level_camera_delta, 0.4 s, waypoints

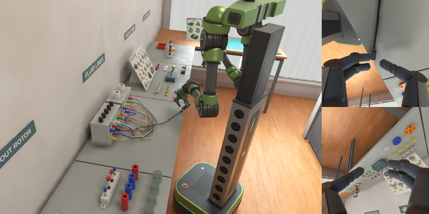R 424 808 1950, -40 88 26, -76 -16 -63, 47, tips 0 -33 130, 12 32 131, -12 31 130. L 221 1011 1626, 6 99 11, -79 -2 61, 17, tips 0 17 130, 12 -17 131, -12 -17 130. Base. Camera 1895, 4 53 85, 100 -7 0

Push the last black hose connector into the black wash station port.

R500500501500500500501t500499500i500500500m500500500 L501533498500500500491t500495500i500505500m500505500 B500500500
